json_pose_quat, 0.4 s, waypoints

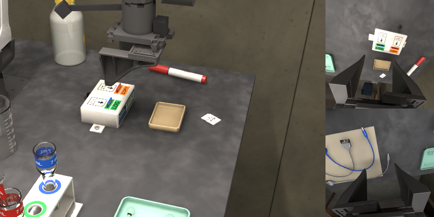R 399 -297 127, -1 5 -100, -4 100 5, 75. L 327 314 115, 0 -1 -100, -1 100 -1, 75. Camera 604 -421 579, -20 79 -57, 97 26 2
{"right": {"position": [0.399, -0.297, 0.127], "rotation": [0.006, 0.020, -0.999, -0.025], "gripper": 0.075}, "left": {"position": [0.327, 0.314, 0.115], "rotation": [0.002, 0.002, -1.000, 0.004], "gripper": 0.075}}

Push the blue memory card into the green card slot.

{"done": true}
